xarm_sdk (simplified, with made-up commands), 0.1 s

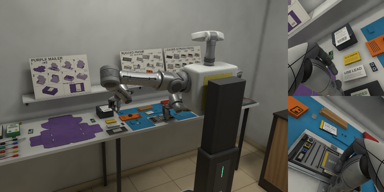R 448 39 18, 0 0 -100, 99 -15 0, 3, tips 17 36 123, 19 65 124, 7 46 75, -11 44 69. L 460 461 152, 0 -1 -100, -97 -24 0, 5, tips 17 -36 122, 19 -66 124, 7 -47 80, -11 -43 71. Base. Camera -1085 1025 896, 83 -43 -35, -45 -89 2
right.set_servo_cartesian([447.7, 39.1, 18.2, 179.8, 0.0, 81.3])
right.set_gripper_position(22)
right.move_thumb(17.3, 36.3, 122.5)
right.move_index(18.6, 64.8, 123.7)
right.move_middle(7.2, 45.6, 75.4)
right.move_ring(-10.6, 43.7, 68.9)
left.set_servo_cartesian([459.7, 461.3, 151.8, 179.7, -0.2, -75.9])
left.set_gripper_position(37)
left.move_thumb(17.2, -35.9, 122.4)
left.move_index(18.9, -66.1, 123.8)
left.move_middle(7.0, -47.0, 79.9)
left.move_ring(-11.0, -43.2, 70.8)
base.move(0.0, 0.0, 0.0)

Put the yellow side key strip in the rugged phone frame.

right.set_servo_cartesian([447.8, 39.6, 23.3, 179.8, 0.0, 81.3])
right.set_gripper_position(28)
right.move_thumb(16.9, 36.1, 122.5)
right.move_index(18.5, 65.0, 123.7)
right.move_middle(7.2, 45.6, 77.4)
right.move_ring(-10.6, 43.7, 70.9)
left.set_servo_cartesian([459.7, 461.1, 151.8, 179.7, -0.2, -75.9])
left.move_thumb(17.4, -35.8, 122.4)
left.move_index(18.9, -65.1, 124.1)
left.move_middle(6.2, -47.3, 80.2)
left.move_ring(-11.0, -43.2, 70.9)
base.move(0.0, 0.1, 0.0)
